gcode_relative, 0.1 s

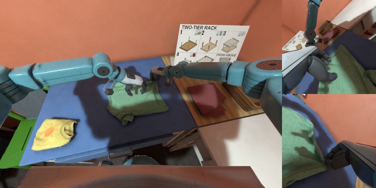R 631 -83 804, 15 15 -98, 67 71 21, 0, tips 14 44 122, 21 51 125, 4 53 125. L 463 23 886, 1 -5 -100, -28 96 -5, 42, tips 15 -19 124, 21 -75 125, 4 -76 125. Base. Head 0 55. Camera 155 0 1314, 57 0 -82, 0 -100 0

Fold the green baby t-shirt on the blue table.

T1 G91 G1 X0.2 Y0.7 Z-0.5 A0.4 B0.2 C-1.9 S0.0
T2 G91 G1 X9.9 Y10.7 Z-0.8 A0.1 B0.4 C3.5 S42.7
